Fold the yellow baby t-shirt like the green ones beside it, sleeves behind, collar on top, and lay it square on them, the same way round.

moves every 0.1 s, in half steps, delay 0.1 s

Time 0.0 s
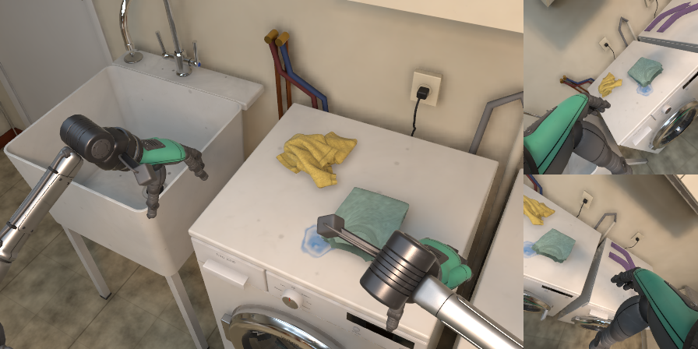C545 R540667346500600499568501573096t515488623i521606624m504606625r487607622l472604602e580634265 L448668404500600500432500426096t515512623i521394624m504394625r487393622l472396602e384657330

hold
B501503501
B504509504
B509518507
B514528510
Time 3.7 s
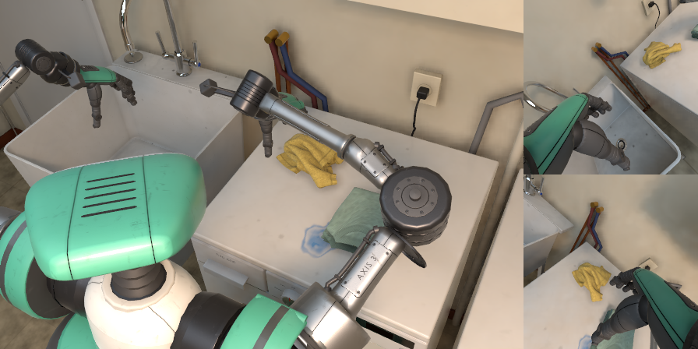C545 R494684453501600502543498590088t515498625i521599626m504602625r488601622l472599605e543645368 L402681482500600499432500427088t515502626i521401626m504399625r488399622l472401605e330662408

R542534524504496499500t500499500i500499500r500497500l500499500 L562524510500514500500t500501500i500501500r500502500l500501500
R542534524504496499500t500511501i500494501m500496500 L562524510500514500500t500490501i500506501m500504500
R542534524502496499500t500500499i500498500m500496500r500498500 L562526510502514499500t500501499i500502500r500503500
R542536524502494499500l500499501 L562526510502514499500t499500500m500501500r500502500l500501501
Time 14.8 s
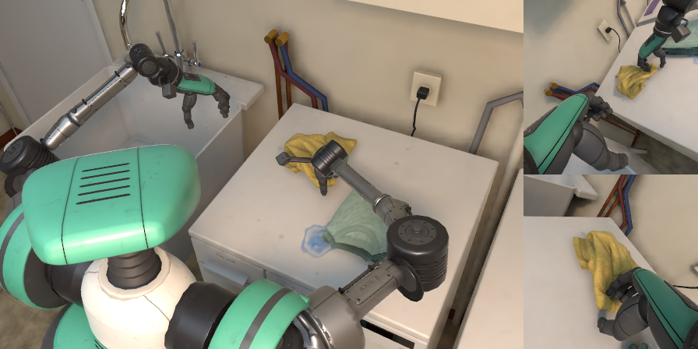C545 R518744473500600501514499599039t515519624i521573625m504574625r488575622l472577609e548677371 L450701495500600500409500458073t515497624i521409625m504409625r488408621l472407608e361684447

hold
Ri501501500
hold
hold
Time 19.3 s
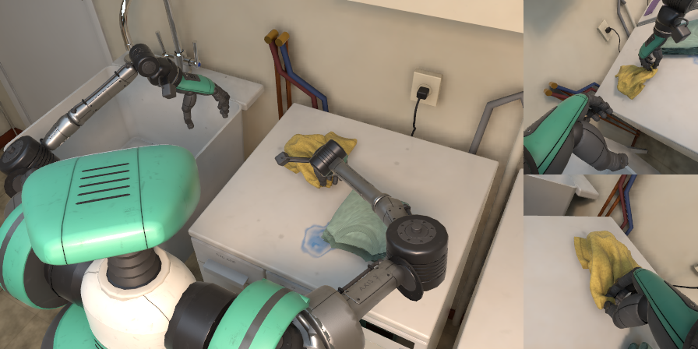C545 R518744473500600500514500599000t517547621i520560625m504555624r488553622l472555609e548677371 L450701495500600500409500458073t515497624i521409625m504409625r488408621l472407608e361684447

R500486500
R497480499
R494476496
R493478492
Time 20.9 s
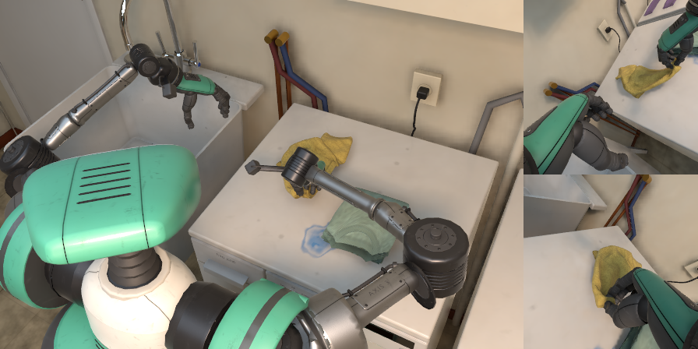C545 R503733456500600500515500599000t516548621i519560626m504555624r488553622l472555609e552672365 L450702495500600499409500458073t515497624i521409625m504409625r488408621l472407608e361684447

R475500469500504500500
R474502467498506501500
R476502466498506501500
R477502468500506500500
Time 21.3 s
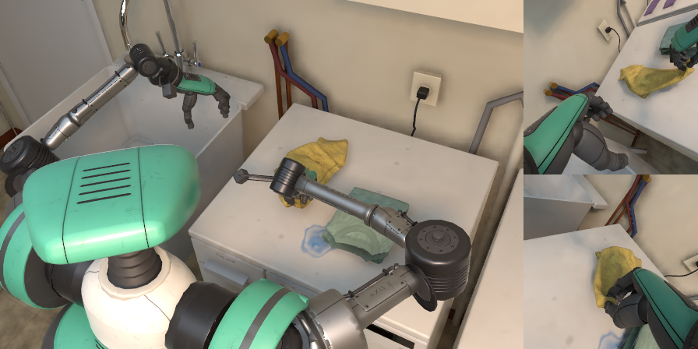C545 R497733448500600500520500598000t516548621i519560626m504555624r488553622l472555609e553672364 L450702495500600499409500458073t515497624i521409625m504409625r488408621l472407608e361684447

R477502468499506498500
R477502468
R478502470498504501500
R479504469498506501500
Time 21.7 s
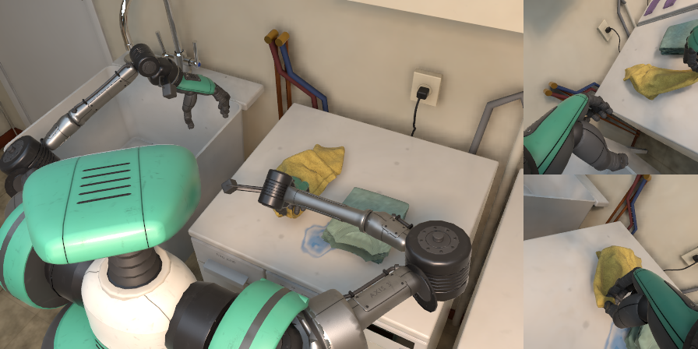C545 R492734441500600500524500597000t516548621i519560626m504555624r488553622l472555609e553672364 L450702495500600499409500458073t515497624i521409625m504409625r488408621l472407608e361684447

R479504469500506500500
R488504479
hold
hold
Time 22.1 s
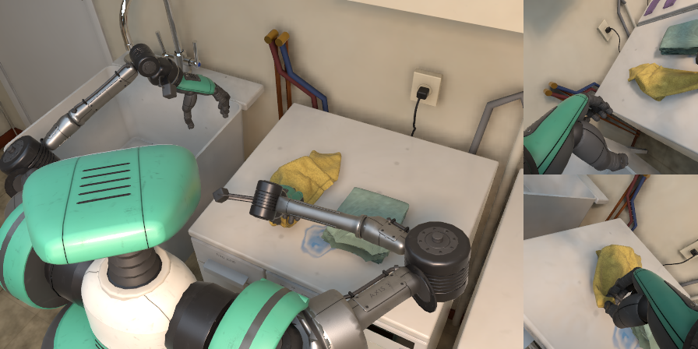C545 R490735437500600500526500597000t516548621i519560626m504555624r488553622l472555609e553673364 L450702495500600499409500458073t515497624i521409625m504409625r488408621l472407608e361684447

hold
hold
hold
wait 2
L531504490500504500500t500499500r500502500l500502501
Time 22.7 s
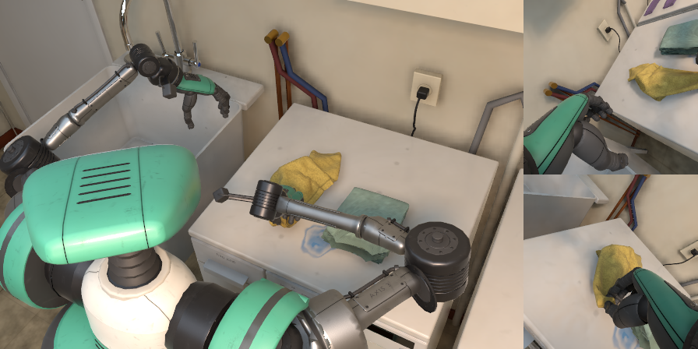C545 R490735437500600500526500597000t516548621i519560626m504555624r488553622l472555609e553673364 L450702495500600499409500458073t515497624i521409625m504409625r488408621l472407608e361684447

L562510482500510500500t500493500i500503500m500502500r500504500l500504501
L576514479500512500500t500498500i500502500r500502500l500503501
L573514478500512500500t500495500i500503500r500504500l500503501
L569516479502512499500t501485499i500509500m500506500
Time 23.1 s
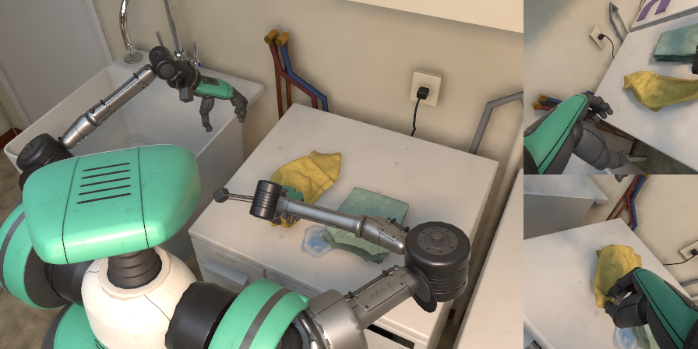C545 R490735437500600500526500597000t516548621i519560626m504555624r488553622l472555609e553673364 L462704492500600499407499464067t515493624i521411625m504411625r488411621l472410609e369686450

L567514478502512499500t500497500i500505500m500505500r500505500l500504500
L565516479500510500500i500503500m500505500
L563516480500510500500t500498500i500502500r500504500l500503500
L561518480502512499500t500501500i500502500m500503500
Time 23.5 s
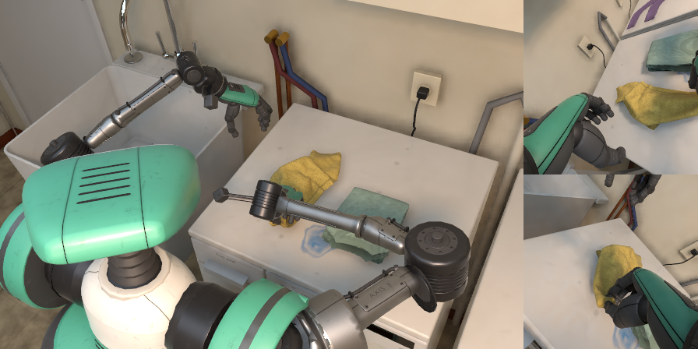C545 R490734437500600500526500597000t516548621i519560626m504555624r488553622l472555609e553673364 L477707488499600499404499472056t515488624i521417625m504416625r488416621l472415609e380689453

L557518482502512499500t500499500i500502500r500502500l500503500
L553518481499512498500t500498500i500502500m500501500r500502500
L551520482499512498500t500491499i500505500m500502500r500503500l500503500
L548520481502510499500t500499500i500501500m500501500e537500501
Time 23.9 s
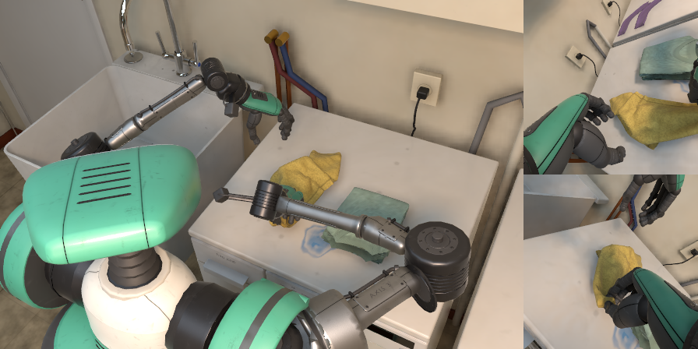C545 R490734437500600500526500597000t516548621i519560626m504555624r488553622l472555609e553673364 L490712484500600499402500482049t515483624i521421625m504419625r488420621l472418609e393691454

L548520481502508499500t500492499i500505499m500504499r500503500l500502500
L547520482500508500500t500503500i500501500m500503500
L545524483500508500500t500501500i500501500l500502500
L543524483500508500500m500502501
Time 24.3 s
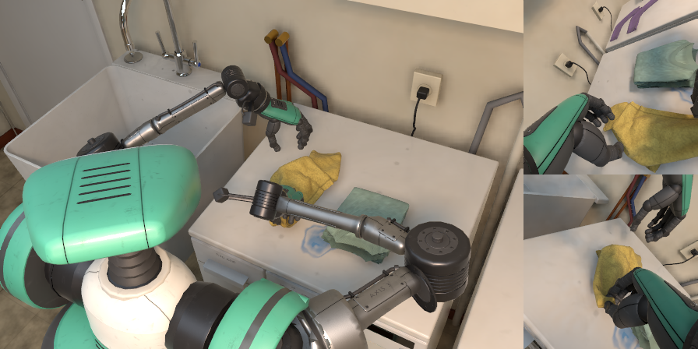C545 R490735437500600500526500597000t516548621i519560626m504555624r488553622l472555609e553673364 L501717480499600500401499489044t515482624i521423625m504422625r488422621l472420609e401691453

L543524483499506498500t500500501i500501500m500502500r500502500l500502500
L541524484501506497500t500497500i500502500m500501500
L539526485502508499500t500491499i500505499m500502499r500502500l500502500
L537526485500508500500t500497500i500501500m500501500
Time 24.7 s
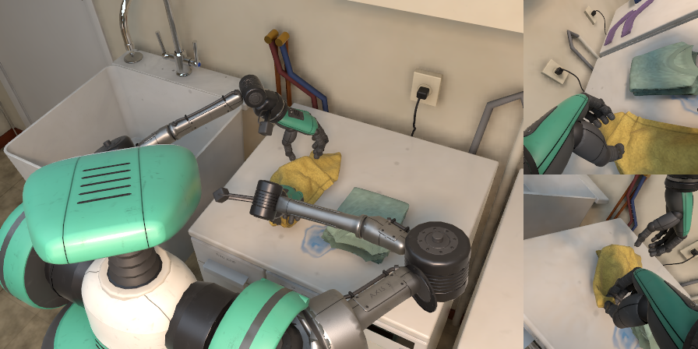C545 R490735437500600500526500597000t516548621i519560626m504555624r488553622l472555609e553673364 L509722477500600500400500494039t515479624i521426625m504424625r488424622l472422609e408693451

L537526485500508500500t500493499i500503500m500503500r500502500l500502500
L533528485500508500500t500502500i500499500m500499500
L531530486502508499500t500502500i500501500m500502500r499502500l500502500
L529530486502508499500m500502500
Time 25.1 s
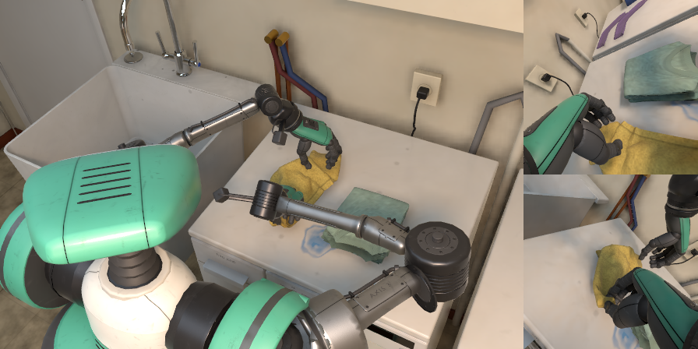C545 R490735437500600500526500597000t516548621i519560626m504555624r488553622l472555609e553673364 L517729474500600500400500500036t515477624i521427625m504425625r488426622l472424609e415695449

L525528486500508500500r500501500
L516516492
hold
L500498500
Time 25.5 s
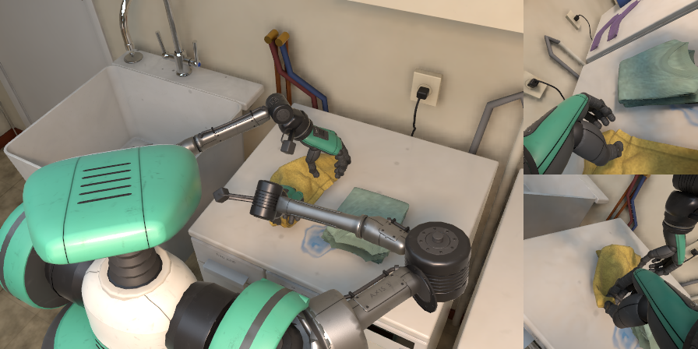C545 R490735437500600500526500597000t516548621i519560626m504555624r488553622l472555609e553673364 L521733472499600500400499504036t515478624i521427625m504427625r488427622l472425609e419696447

hold
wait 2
L500502500
L500506500
L498510501
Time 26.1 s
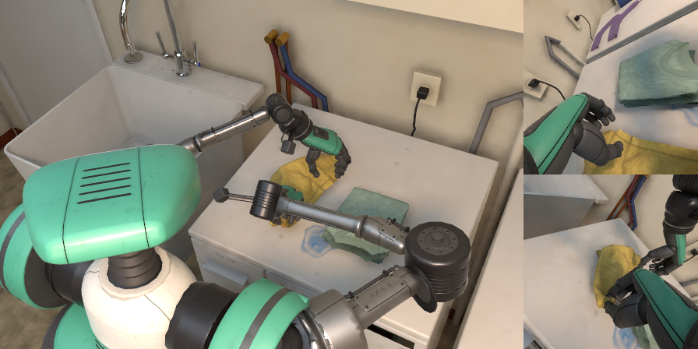C545 R490735437500600500526500597000t516548621i519560626m504555624r488553622l472555609e553673364 L521733472500600500400500504036t515478624i521427625m504427625r488427622l472425609e419696447

L498512501
L500512500
L499510498
L499510498
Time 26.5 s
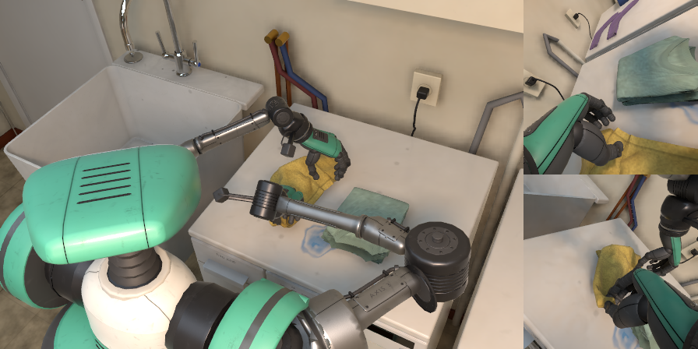C545 R490735437500600500526500597000t516548621i519560626m504555624r488553622l472555609e553673364 L520735472500600500400500504036t515478624i521427625m504427625r488427622l472425609e419697447

L498510501
L500510500
L500510500
L500512500
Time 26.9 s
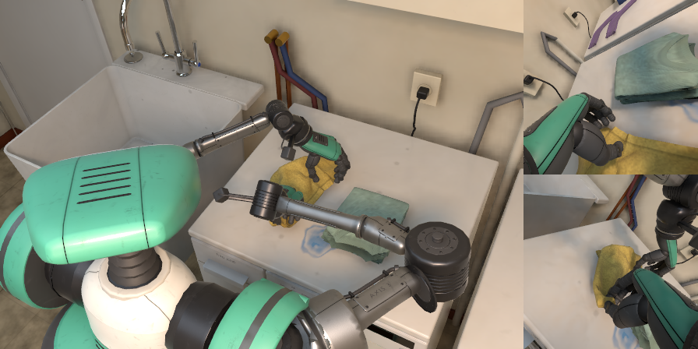C545 R490735437500600500526500597000t516548621i519560626m504555624r488553622l472555609e553673364 L520737472500600500400500504036t515478624i521427625m504427625r488427622l472425609e419698447

L498512501
L498512501
L498510501
L500510500
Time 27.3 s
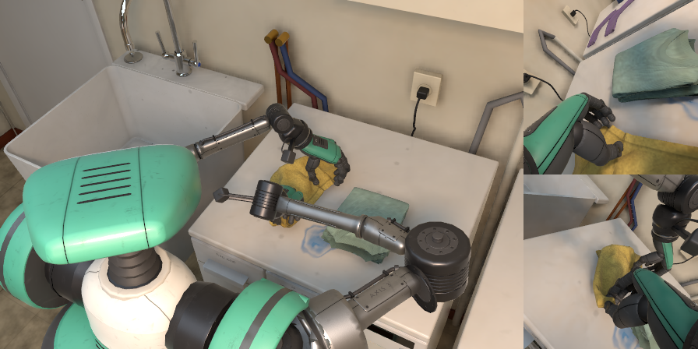C545 R490735437500600500526500597000t516548621i519560626m504555624r488553622l472555609e553673364 L520740473500600500400500504036t515478624i521427625m504427625r488427622l472425609e419699446

L500510500
L500510500
L500510500
L500510500
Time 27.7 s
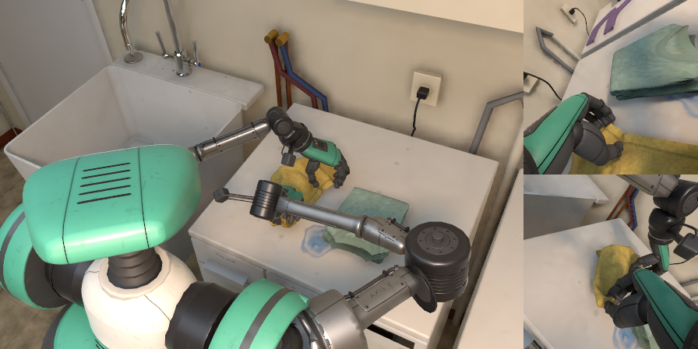C545 R490735437500600500526500597000t516548621i519560626m504555624r488553622l472555609e553673364 L520742473500600500400500504036t515478624i521427625m504427625r488427621l472425609e419700446

L500512500
L500512500
L500500500t500499500r500503500l500503500
Lt501494500i500503500m500502500r500505500l500505500
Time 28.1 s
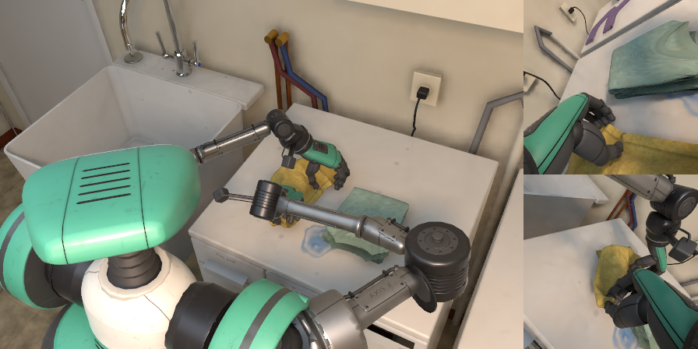C545 R490734437500600500526500597000t516548621i519560626m504555624r488553622l472555609e553673364 L520744473500600500400500504036t515479624i521427625m504427625r488427621l472425609e419700446

L500500500t501490498i500505499m500503499
Lt501489498i500506499m500503499r500503500
Lt500491498i500505499m500503499r500503500l501503500
Lm500503500
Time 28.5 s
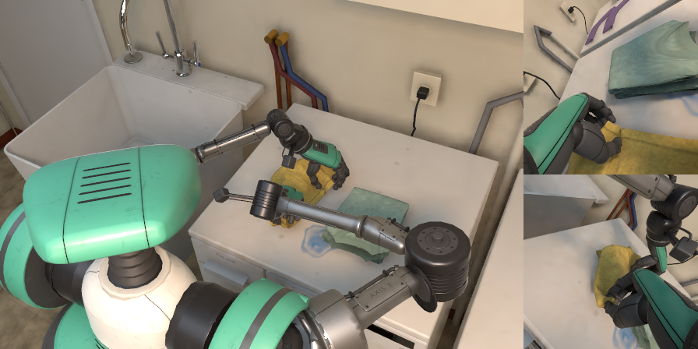C545 R490735437500600500526500597000t516548621i519560626m504555624r488553622l472555609e553673364 L520744473499600500400499504022t516469622i521433624m504430624r488432622l472430609e419700446

Lt500498500r500503500l500503500
Lt500502501i500500501r500503500l500502500
L500502500t500504502i500499501l500502500
hold
L499504498t500504501i500498500m500499501r500499500l500499500
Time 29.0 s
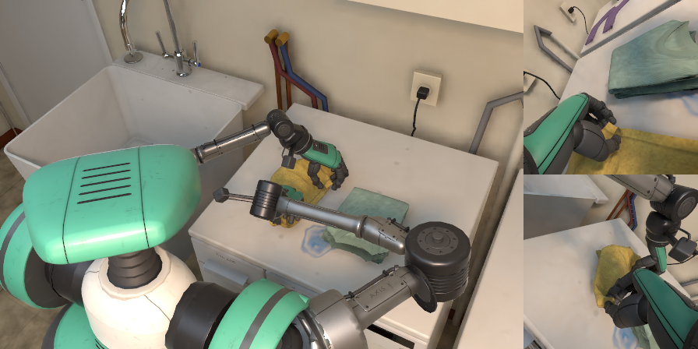C545 R490734437500600500526500597000t516548621i519560626m504555624r488553622l472555609e553673364 L520744473500600500400500504020t516468623i521434625m504433624r488436622l473434609e419700446

L497506499t500507501i500497500m500498501r500495500l500495500
L498506501t500508501i500497500m500497500r500494500l500494500
Lt500509501m500498500r500495500l500495500
Lt500509501
Lt500504501i500501500m500502500r500501500l500501500
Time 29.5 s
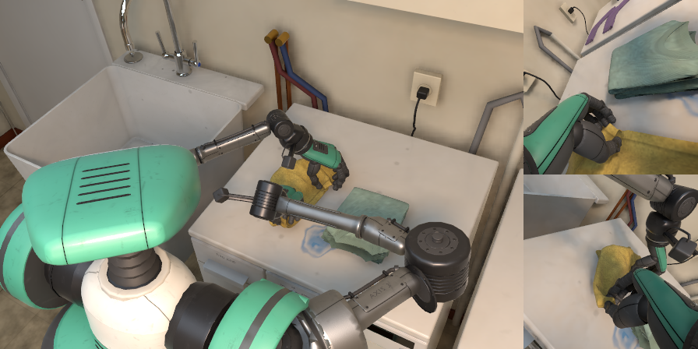C545 R490734437500600500526500597000t516548621i519560626m504555624r488553622l472555609e553673364 L520744473500600500400500504027t515472623i521431625m504430625r488430622l472428609e419700446

Lt500495500i500502500m500501500r500505500l500505500
Lt501485497i500506499m500503499
L498504501t502477493i500510497m500505498r500503500
L500504500t503476491i500512497m500507498r500502500l500502500
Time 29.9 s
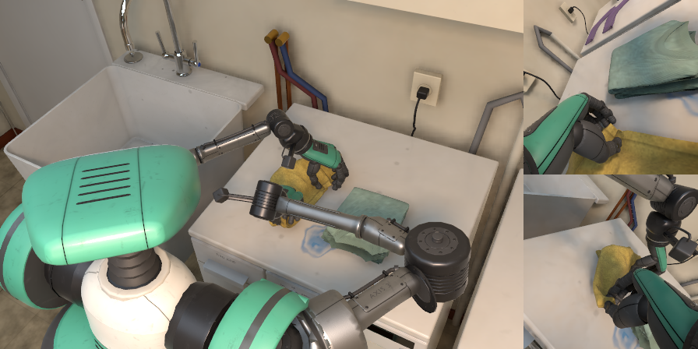C545 R489734437500600500526500597000t516548621i519560626m504555624r488553622l472555609e553673364 L520744473499600500400499504022t515469623i521433625m504432625r488434622l472432609e419700446

Lt502485494i500509498r500502500l500502500
L500502500t500495499r500503500l500503500
Lt499500501i500503499r500503500l500503500
L500504500t499504502i500501500m500500501r500504500l500503500
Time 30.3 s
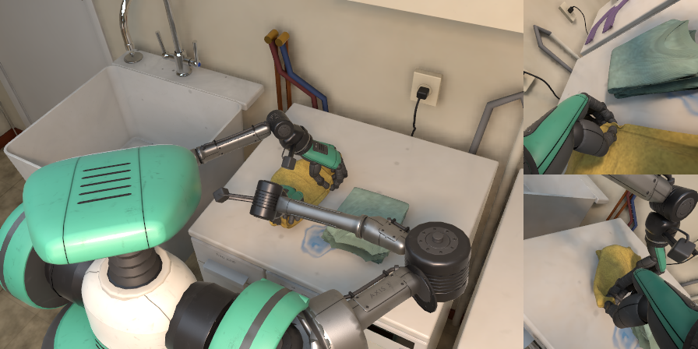C545 R490734437500600500526500597000t516548621i519560626m504555624r488553622l472555609e553673364 L520745473500600500400500504000t517452618i521440623m504438623r488437621l472435609e419701445

Lt499507503i500500501l500503500
Lt499508503i500499501m500499501
Lt499507503i500497501
L497506499t499506502m500499501r500501500
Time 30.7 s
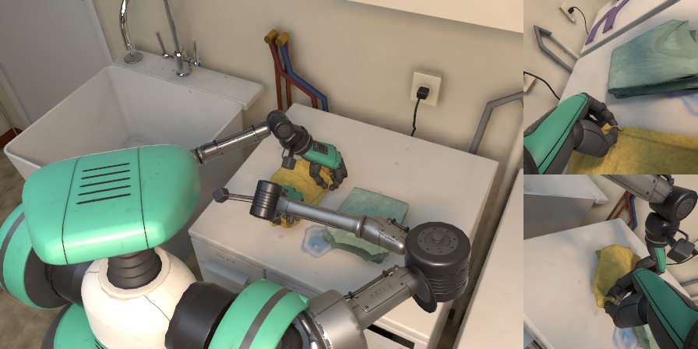C545 R490734437500600500526500597000t516548621i519560626m504555624r488553622l472555609e553673364 L520745473500600500400500504003t516458621i521441624m504438624r488440621l472438609e419701445

Lt500506502i500497501r500499500l500499500
L498506501t499508503i500499501m500501501r500498500l500498500
Lt500503501m500499500r499500500l501500500
L498506501t501494498i500503499m500502499r500501500l500501500
L498506501t502486495i500508497m500504498r500502500l500502500
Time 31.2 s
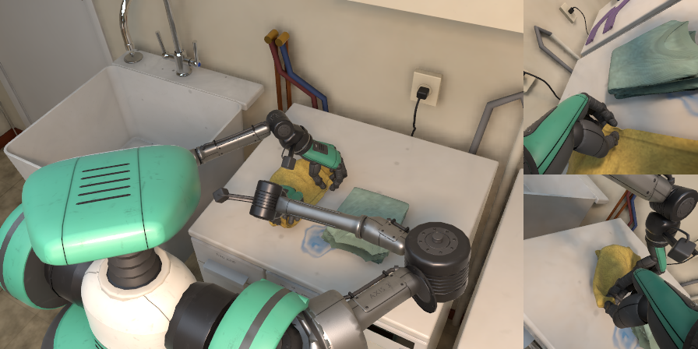C545 R490734437500600500526500597000t516548621i519560626m504555624r488553622l472555609e553673364 L520744473500600500400500504007t515460622i521439625m504437624r487440621l473438609e419701445

L498504501t502484494i500509497m500505499
Lt502481491i499511496m500506498
Lt502480490i499512495m500505498r500501500l500501500
L500504500i499513495m500505498r500502500l500502500
Lt503480489i499514495
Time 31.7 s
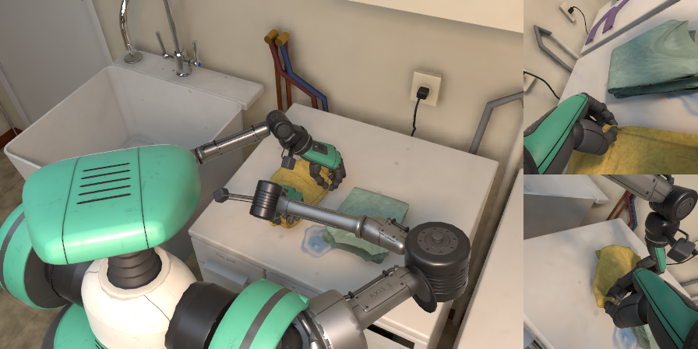C545 R490734437500600500526500597000t516548621i519560626m504555624r488553622l472555609e553673364 L520745473500600500400500504000t516453620i521441624m504442623r488442621l472440609e419701445

Lm500505498
Lr500501500l500501500
Lt504479489i500515495m500506498r500501500
Ll500501500
Lr500502500
L499506498500500500500i499515494m501506498l500502500
Lt503479489
